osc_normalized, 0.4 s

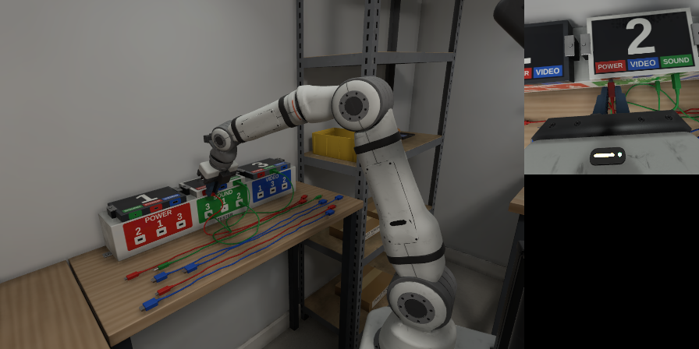R 665 -124 131, 48 -20 -85, -37 -93 1, 12. Camera 94 611 481, 44 -84 -31, -89 -45 -5

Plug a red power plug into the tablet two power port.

[0.046, -0.018, -0.006, 0.000, 0.000, 0.000, 1.00]
